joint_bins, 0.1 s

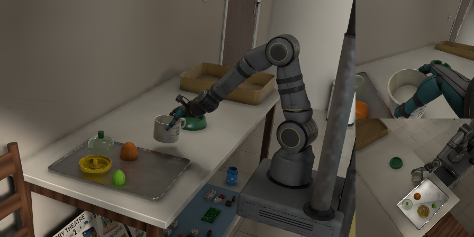R joints 13 12 9 128 62 -21 6, 534 -66 117, 59 26 -77, 40 -92 0, 81, tips 16 -10 103, 18 97 98, 2 95 100. Torso joints 458. Base. Camera -130 1354 782, 38 -85 -38, -90 -43 6

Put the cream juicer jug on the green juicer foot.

165 135 150 118 80 139 154 248 128 128 128 128 128 128 128 128 128 128 128 128 128
